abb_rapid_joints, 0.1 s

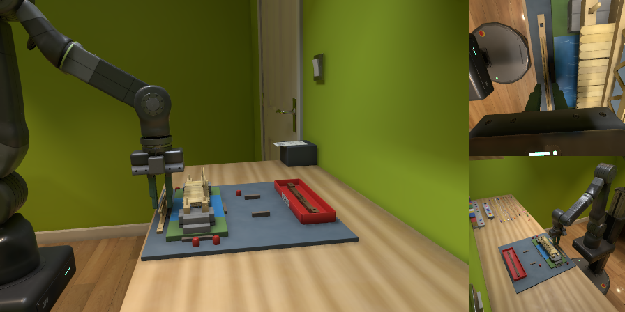R joints -7 19 104 0 58 -83, 434 -20 894, 0 0 -100, 100 0 0, 21. Torso joints 348. Base. Camera 529 -765 1148, 10 97 -21, 99 -11 -4
MoveAbsJ [-6.9,18.6,103.6,0.1,57.6,-83.0], vmax, fine, tool0;
g_MoveTo 21.0;
Set_torso [347.9];
Set_base [0.0,0.0,0.0];

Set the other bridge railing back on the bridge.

MoveAbsJ [-6.9,18.8,103.5,0.1,57.6,-83.0], vmax, fine, tool0;
g_MoveTo 0.0;
